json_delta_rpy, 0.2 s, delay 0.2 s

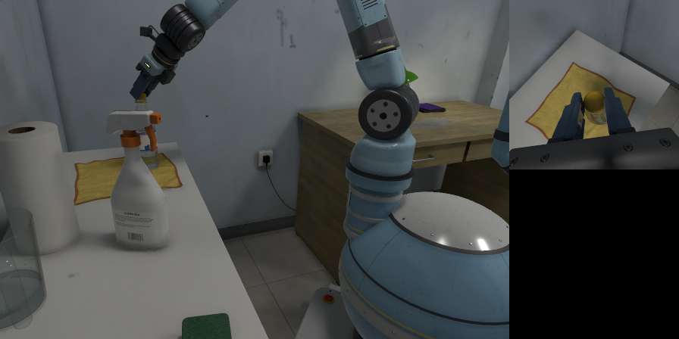R 789 243 227, 67 3 -74, 4 -100 0, 30. Camera 103 982 419, 38 -83 -40, -91 -42 2

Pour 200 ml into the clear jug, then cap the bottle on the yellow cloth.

{"arm": {"grip": 0.49}}
